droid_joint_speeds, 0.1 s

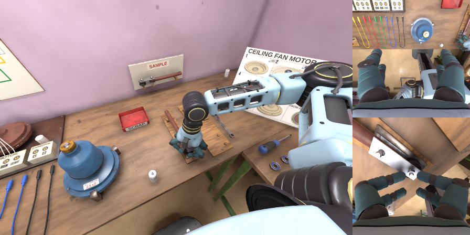R joints 105 62 -114 132 92 -75 -150, 340 -182 41, -6 7 -100, -78 -62 0, 18, tips 19 -17 109, 19 17 109, -19 17 109, -19 -17 109. L joints 161 30 -130 69 -38 115 -61, 412 240 459, 0 0 -100, 0 -100 0, 112, tips 19 66 131, 19 -66 131, -19 -66 131, -19 66 131. Torso joints 614. Base. Head -25 47. Camera 125 -34 513, 62 -29 -73, -42 -91 0

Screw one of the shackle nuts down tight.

[0.00, 0.00, 0.00, 0.00, 0.00, 0.00, 0.00, 0.84, 0.000, 0.000, 0.000, 0.000, 0.000, 0.000, 0.000, 0.000, 0.000, 0.000, 0.000, 0.000, 0.00, 0.00, 0.00, 0.00, 0.00, 0.00, 0.00, 0.00, 0.000, 0.000, 0.000, 0.000, 0.000, 0.000, 0.000, 0.000, 0.000, 0.000, 0.000, 0.000, 0.000, 0.000, 0.000, 0.00, 0.00, 0.00]
